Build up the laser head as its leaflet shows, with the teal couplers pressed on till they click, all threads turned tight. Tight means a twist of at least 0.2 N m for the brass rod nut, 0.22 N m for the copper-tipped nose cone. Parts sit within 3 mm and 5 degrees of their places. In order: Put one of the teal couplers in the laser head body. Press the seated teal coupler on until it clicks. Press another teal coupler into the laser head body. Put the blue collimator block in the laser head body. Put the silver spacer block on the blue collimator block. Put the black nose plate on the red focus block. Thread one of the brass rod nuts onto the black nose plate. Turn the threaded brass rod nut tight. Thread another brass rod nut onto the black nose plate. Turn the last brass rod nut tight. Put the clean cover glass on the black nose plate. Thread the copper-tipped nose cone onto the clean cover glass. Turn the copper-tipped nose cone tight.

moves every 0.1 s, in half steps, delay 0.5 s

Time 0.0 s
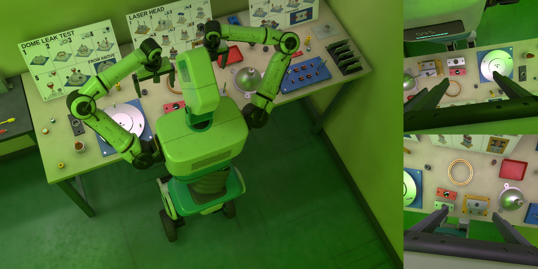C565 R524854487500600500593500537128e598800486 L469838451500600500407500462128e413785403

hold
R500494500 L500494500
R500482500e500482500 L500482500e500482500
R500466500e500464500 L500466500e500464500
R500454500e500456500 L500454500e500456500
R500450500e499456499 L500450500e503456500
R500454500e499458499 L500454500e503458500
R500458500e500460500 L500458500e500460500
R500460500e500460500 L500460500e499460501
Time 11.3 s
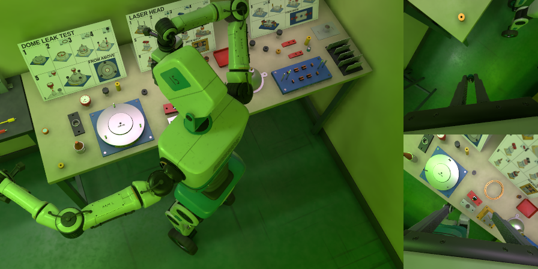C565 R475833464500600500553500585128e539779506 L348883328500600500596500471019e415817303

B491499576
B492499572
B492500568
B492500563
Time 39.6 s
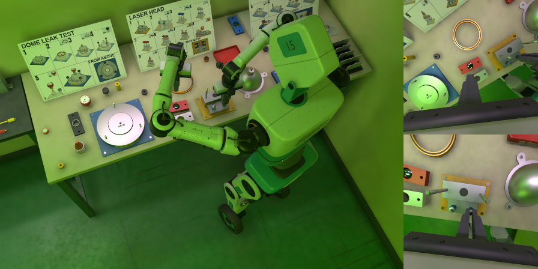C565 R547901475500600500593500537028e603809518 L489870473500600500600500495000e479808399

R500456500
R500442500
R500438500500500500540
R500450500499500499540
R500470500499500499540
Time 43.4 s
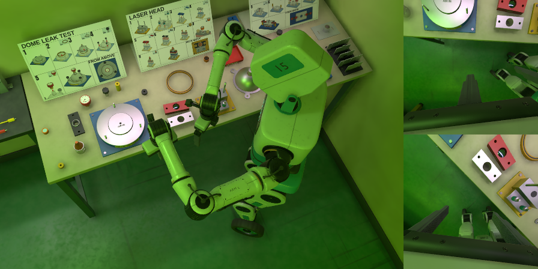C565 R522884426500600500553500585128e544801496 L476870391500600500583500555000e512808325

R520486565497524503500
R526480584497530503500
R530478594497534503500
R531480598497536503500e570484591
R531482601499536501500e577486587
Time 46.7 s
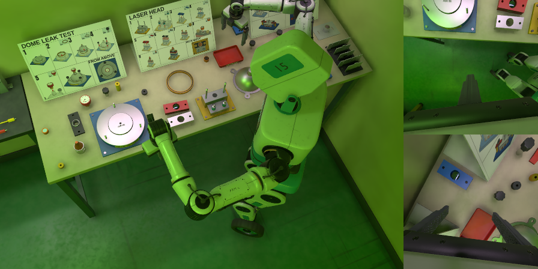C565 R562900579508599509567501425128e627822552 L476870391500600500583500555000e512808325

R502514541503514497500
R500508521
hold
R497498500501500501500
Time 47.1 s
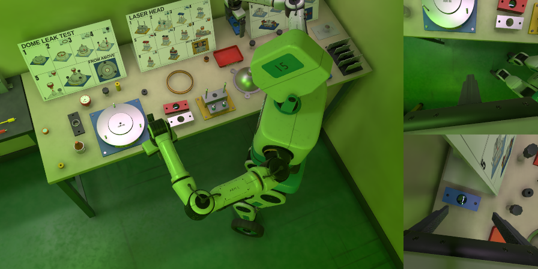C565 R565907599514599507546500411128e614821553 L476870391500600500583500555000e512808325

hold
R500502500
R504514499500502500500
R509526498
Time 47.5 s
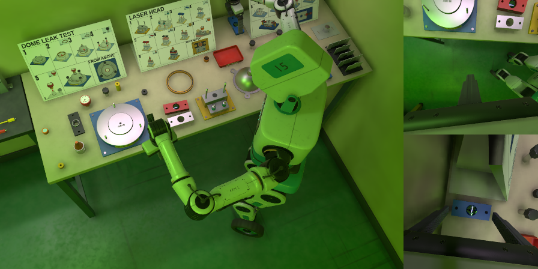C565 R566910606516598506538500408128e608822553 L476870391500600500583500555000e512808325

R507528499
R506524500
hold
hold
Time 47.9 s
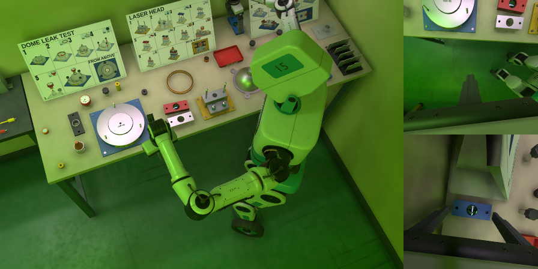C565 R566911606516599507537500407128e608822553 L476870391500600500583500555000e512808325

R499500501
R500500500500500500472
R500500500
hold
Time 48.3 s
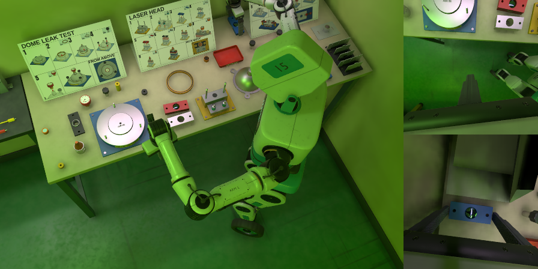C565 R568916606516598506537500407128e608824553 L476870391500600500583500555000e512808325

hold
hold
hold
hold
hold
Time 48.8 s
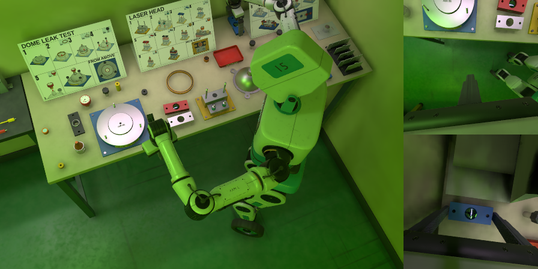C565 R568916606516598506537500407126e608824553 L476870391500600500583500555000e512808325

R499480499
R498462491500496500500
R492454464500486500500
R485456435500476500500
R481460415500468500500
R480464408499464501500
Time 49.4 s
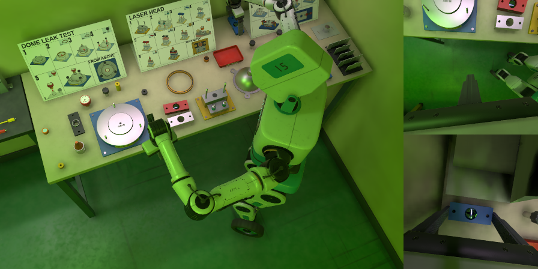C565 R568915606516598506537500407120e608824553 L476870391500600500583500555000e512808325

R479468407499462501500
R479468407497464500500
R477468405497464500500
R476470404499462499500
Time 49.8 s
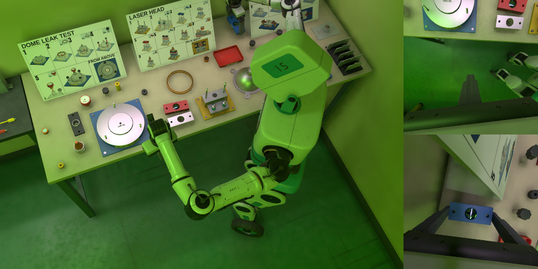C565 R565906596515598509549501413120e620821553 L476870391500600500583500555000e512808325

R474470405499462499500
R474470405499464499500e486486499
R472470405497464500500e477482501
R472470405497462500500e469478501
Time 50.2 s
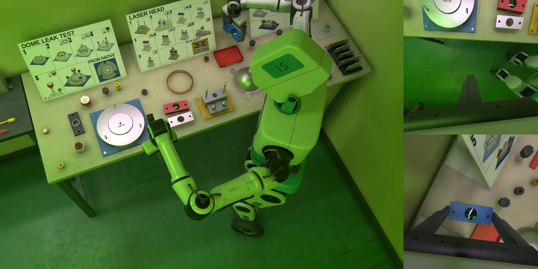C565 R561899576510599513571502430120e627822552 L476870391500600500583500555000e512808325

R474472405497462497500e459480502
R473470406499462499500e455476500
R473472406499462499500
R471470408499464499500
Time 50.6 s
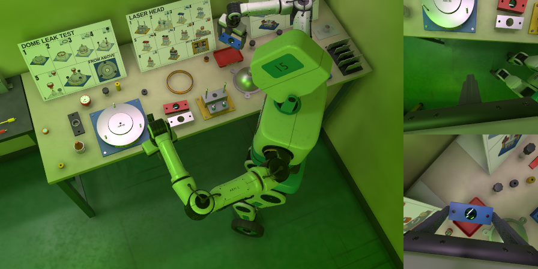C565 R555892556507598516588502453120e625820552 L476870391500600500583500555000e512808325

R471472408499464499500
R469474407499464501500
R470474406499462501500
R471472408500462500500e428460476
